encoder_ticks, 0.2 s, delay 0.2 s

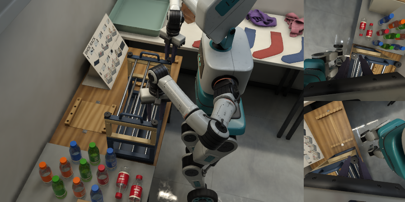R joints 120 40 -90 130 -60 90 -141, 284 -124 1067, 0 0 -100, -78 63 0, 29. L joints 138 66 -112 118 -63 101 152, 349 302 1100, 0 0 -100, 98 20 0, 38. Torso joints 364. Base. Camera 373 1164 2174, 0 -66 -75, -100 -4 4
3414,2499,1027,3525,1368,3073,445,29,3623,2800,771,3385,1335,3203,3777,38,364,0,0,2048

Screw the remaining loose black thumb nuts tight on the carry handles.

3410,2499,1024,3528,1362,3070,447,0,3621,2802,766,3390,1330,3196,3817,38,364,0,0,2048
